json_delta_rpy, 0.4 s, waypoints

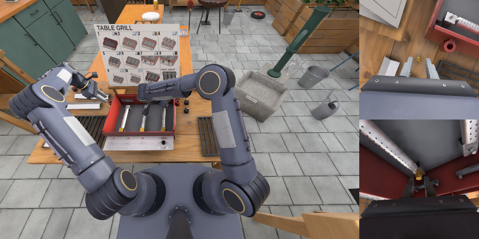R 530 85 903, 43 -25 -86, 51 86 0, 24. L 574 455 906, 9 -33 -94, -97 -25 0, 31. Base. Camera 43 1 1504, 53 -1 -85, -2 -100 0

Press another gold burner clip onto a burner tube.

{"right": {"position": {"x": 18.7, "y": -30.8, "z": 80.8}, "rotation": {"roll": 0.0, "pitch": 0.0, "yaw": 1.0}}, "left": {"position": {"x": -0.2, "y": -0.1, "z": 0.3}}}
